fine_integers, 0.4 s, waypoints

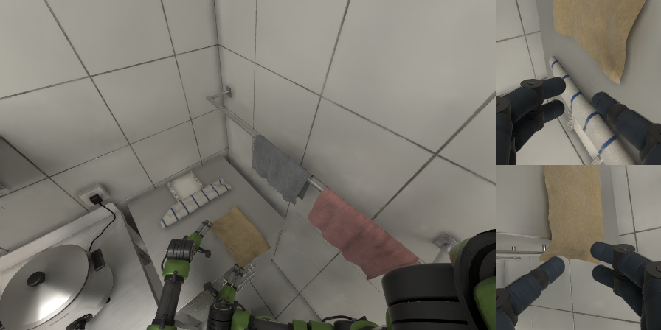R 328 7 348, 80 -38 -47, 27 -48 84, 23, tips 0 -21 146, 12 19 147, -12 19 146. L 519 117 363, 76 -41 -51, -28 50 -82, 23, tips 0 21 145, 12 -20 146, -12 -19 147. Base. Head -8 48. Camera 110 -10 1213, 66 -9 -74, -14 -99 0
32788,661,34806,20086,8609,8700,2329,0,-2099,14574,1151,1933,14708,-1152,1946,14631,51946,11711,36265,-8522,21180,-9989,2332,0,2085,14536,1151,-1965,14637,-1151,-1950,14654,0,0,0,-1391,8384

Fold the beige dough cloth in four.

35108,-5514,33963,17046,13472,8919,5522,0,-3699,14574,1152,3526,14703,-1152,3538,14715,43413,8739,37065,-11139,19114,-11984,6505,0,4185,14536,1151,-4065,14637,-1151,-4050,14654,-1,-1,0,-1416,8384
